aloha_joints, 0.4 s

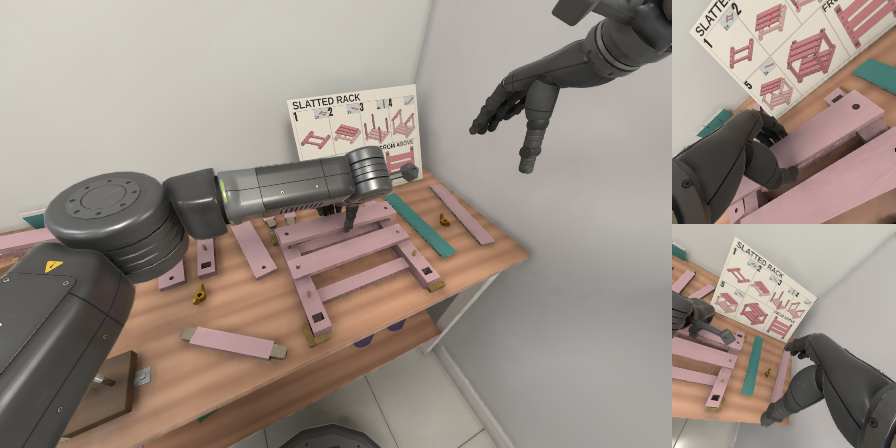R joints 128 68 -78 109 -92 95 -140, 467 -328 1088, 0 0 -100, 100 0 0, 96, tips 15 -12 123, 21 106 124, 4 106 125, -13 107 122, -28 104 102. L joints 102 -5 -93 72 56 -88 92, 574 -112 853, 0 1 -100, -98 -22 0, 44, tips 15 -17 124, 21 -77 126, 4 -77 125, -12 -77 121, -27 -73 110. Torso joints 179. Base. Camera 165 -18 1262, 69 -14 -71, -17 -99 3
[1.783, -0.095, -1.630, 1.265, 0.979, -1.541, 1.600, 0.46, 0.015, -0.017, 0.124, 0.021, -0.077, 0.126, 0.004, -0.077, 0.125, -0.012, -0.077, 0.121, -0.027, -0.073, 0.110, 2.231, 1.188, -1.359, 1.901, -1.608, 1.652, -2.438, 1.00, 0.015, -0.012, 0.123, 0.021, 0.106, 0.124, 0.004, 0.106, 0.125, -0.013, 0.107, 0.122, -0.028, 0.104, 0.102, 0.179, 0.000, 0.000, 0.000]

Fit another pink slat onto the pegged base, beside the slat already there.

[1.776, -0.087, -1.629, 1.279, 0.969, -1.534, 1.622, 0.31, 0.015, -0.041, 0.118, 0.020, -0.064, 0.123, 0.004, -0.070, 0.124, -0.012, -0.073, 0.121, -0.027, -0.073, 0.110, 2.231, 1.189, -1.359, 1.901, -1.608, 1.652, -2.439, 1.00, 0.015, -0.012, 0.123, 0.021, 0.106, 0.124, 0.004, 0.106, 0.125, -0.013, 0.107, 0.122, -0.028, 0.104, 0.102, 0.179, 0.000, 0.000, 0.000]
